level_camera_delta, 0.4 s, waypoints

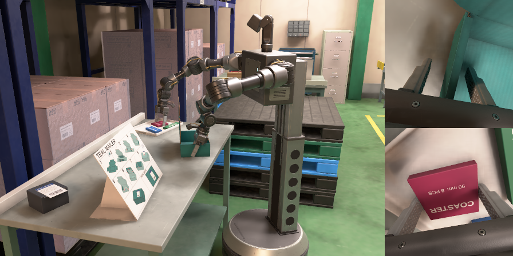R -240 718 2445, -16 98 -13, 63 0 -78, 90. L -6 711 1835, -41 91 -3, -8 0 100, 56. Base. Camera 1589, 0 30 95, 100 1 0

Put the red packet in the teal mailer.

R500490500500500500497 L500500500 B500500500
